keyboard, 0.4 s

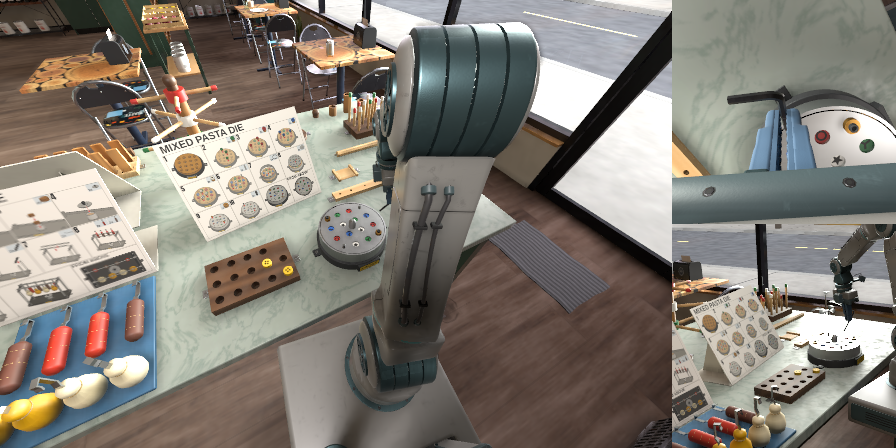R 157 491 500, 16 99 -4, -4 -3 -100, 5. Camera 627, 0 77 64, 100 0 0

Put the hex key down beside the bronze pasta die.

> d14 f5 w22 k3 q19 j15 x4
